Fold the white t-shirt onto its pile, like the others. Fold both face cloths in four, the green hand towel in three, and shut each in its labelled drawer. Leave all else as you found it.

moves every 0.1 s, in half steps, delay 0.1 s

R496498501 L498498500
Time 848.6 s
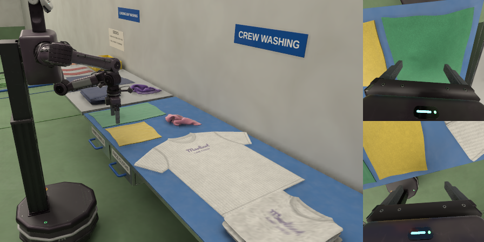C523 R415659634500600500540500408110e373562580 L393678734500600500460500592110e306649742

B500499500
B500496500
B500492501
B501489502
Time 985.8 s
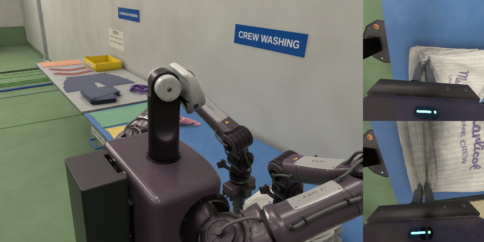C523 R580676432508600506583490554007e592572365 L555676471508600505584491554009e501573514

R486502492511500484500 L487504494511500484500
R486504492511500482500 L487504494511500484500
R489504494511500482500 L489504494511498484500
R491504495511500484500 L493506495511500484500e516492485
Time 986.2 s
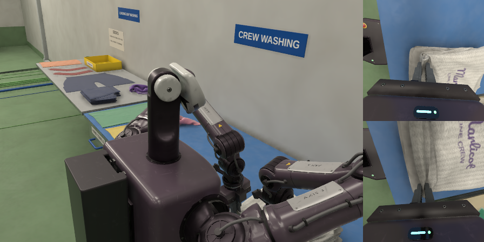C523 R578677431521597514581475553007e592571366 L553677470520597514581476553009e502573513

R493504495513500483500 L493506495511500484500
R495504495513500481500 L493504495513500481500
R495504497513500481500 L493504497513500481500
R494504499511500482500 L493506497511500484500
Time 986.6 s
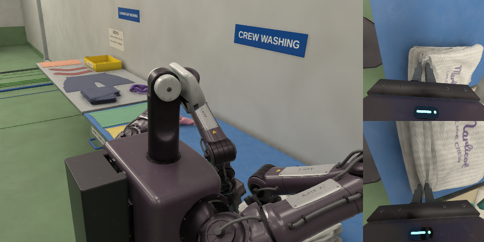C523 R577678430534591523577459550007e591571369 L552678470534591523577459550009e507571508

R495504497511500482500e490496544 L496506499511500484500
R497504496511502482500 L496506499513500481500
R498504498511502482500 L496504499513498481500
R498504498510500486500 L498504498510498486500
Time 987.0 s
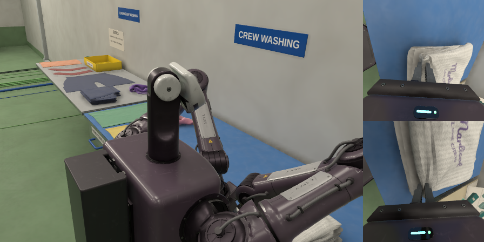C523 R577679430544584530571446546007e590570377 L551679469544585530571447546009e513571503

R500500500506500491500 L498504500507500493500
R500500500503500495500 L498502500504500497500
L498502500
hold
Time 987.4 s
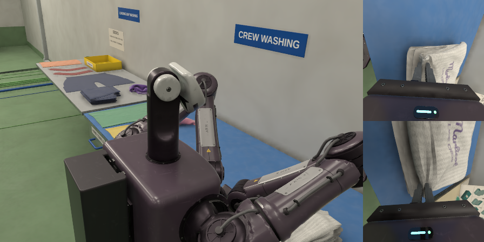C523 R577680430550579535567439543007e588572384 L551679469550579534567439543009e519572497

hold
L498498498
hold
hold
hold
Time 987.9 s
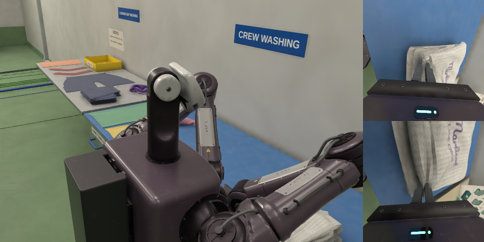C523 R577680430550579534567439543007e588572384 L551679469550579534567439543009e519572497

R498500498 L498498498
hold
hold
hold
R498500500500500498523 L498500500500500500521
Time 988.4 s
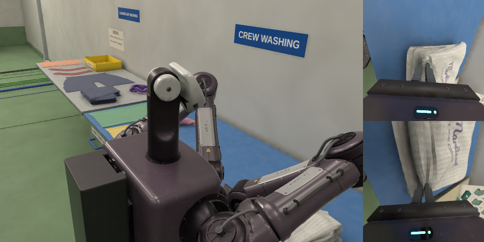C523 R577680430550579534567439543007e588572384 L551679469550580534567439543009e519572497

hold
hold
L498500498
hold
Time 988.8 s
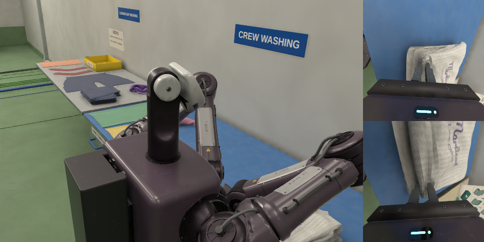C523 R577680430551579534566439543030e588572385 L551679469550580534567440543019e519572497

hold
hold
hold
R498498498
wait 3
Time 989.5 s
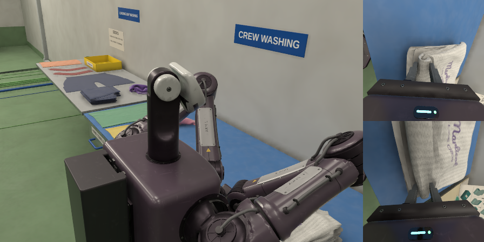C523 R577680430551579534566439543030e588572385 L551679469550580534567439543030e519572497

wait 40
R498498498
R495490497499500504500 L496496499498500502500
R491484494493500507500 L491492497495500507500
R484482489490500512500 L485488495492500512500
R481482485490500514500 L478484492490500514500
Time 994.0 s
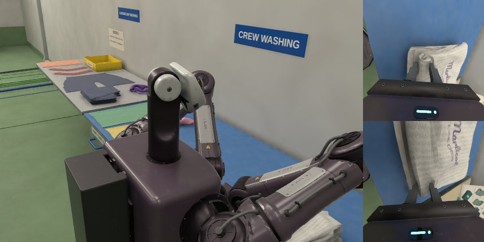C523 R576678429548582532569443545030e588570381 L550678469547582532569443545030e517571499

R485484484491500516500 L480482491491500516500
R490482490489500516500 L487480494489500516500
R497476492489500516500 L492476499489500516500
R500470498489500516500 L496472503489500516500
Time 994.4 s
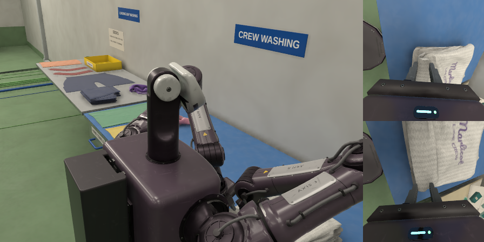C523 R573674426537590525575455549030e589567370 L546674468536590525575456549030e507569506

R502468500489500516500 L499468504489500516500
R504466499489500516500 L501466504491500516500
R504464501491502516500e492488469 L503464504490500514500
R506462501490500514500 L505462503488500514500
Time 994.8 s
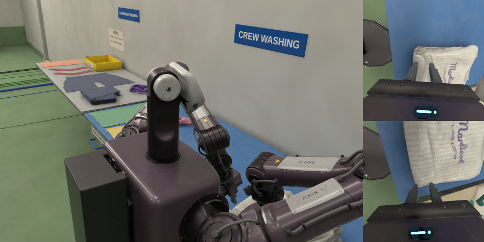C523 R574666426525595517580470552030e589566359 L547667469525595517580470552030e497567512

R507462503490500514500 L505464507490500514500
R509464505490500514500 L508466509492500514500e482490501
R514466508492500512500 L512466510492498514500e489488496
R516466509492500512500 L514464512492498512500
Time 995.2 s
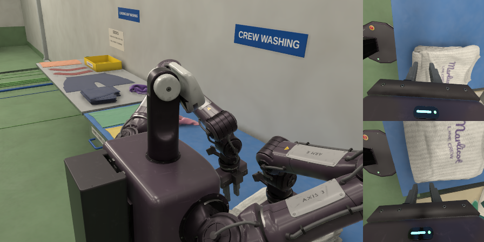C523 R576658428515598510582482554030e587563355 L549659471514598510583482553030e491566514

R520466511492500512500 L519466515492500510500
R522466512492500510500 L522466519492500512500
R525466516492500510500 L522466519494500511500e505480483
R527468516494500509500 L524468518494500509500e506470475
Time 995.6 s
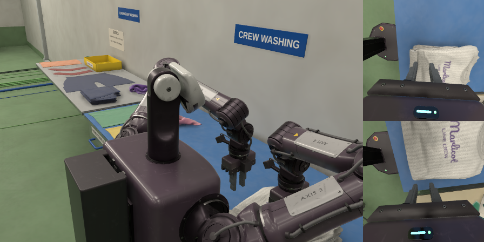C523 R581651430506600504583493555030e586562355 L553651474505600504583494555030e490564513

R521476513495500507500 L519474515495500507500e509480480
R514484508497502505500 L512482510497500505500
R505492503
hold
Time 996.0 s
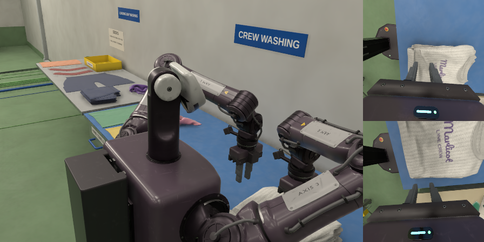C523 R586646433501600500584499554030e585560359 L558646477500600500584500555030e491560510

R498498498 L498500498
hold
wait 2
L498500500
L496500503
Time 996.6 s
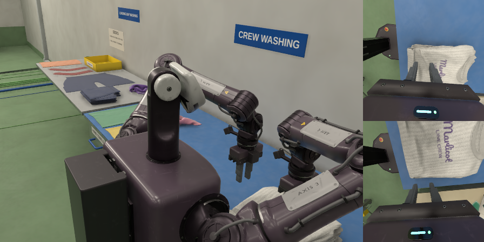C523 R586646433501600500584499554030e585560359 L558647477500600500584499555030e491560510

hold
hold
hold
hold
B500502500
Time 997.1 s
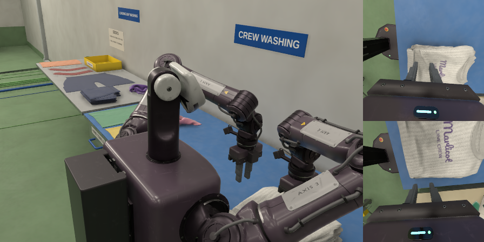C523 R586646433501600500584499554030e585560359 L557647478501600500584499555030e491560510

B500506500
B500511500
L496500503500500500500 B500515501
L494500503 B500519501
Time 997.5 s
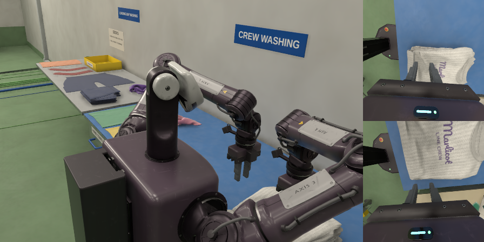C523 R584646436501600501584499554030e583560363 L555647481500600501584499555030e489560513

B500523501
B500526500
B500530500
B500534501
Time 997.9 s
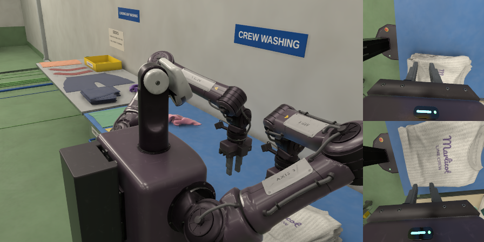C523 R578646447501600501584499554030e576560373 L549647491500600501584499555030e482560523

B500537501
B500540501
B499544501
B499547501
